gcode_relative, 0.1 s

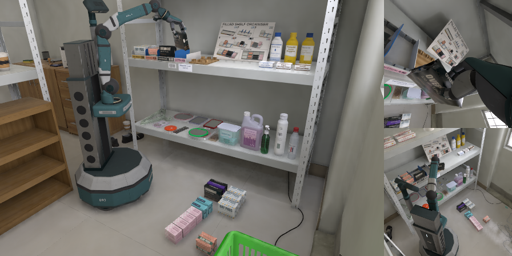R 524 149 1137, 29 -10 -95, 84 51 20, 19, tips 15 29 125, 22 63 126, 4 64 125. Base. Camera 683 -1653 1253, -4 92 -40, 100 4 -1

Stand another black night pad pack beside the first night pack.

G91 G1 X-8.5 Y28.4 Z5.0 A0.0 B-0.5 C3.6 S4.5
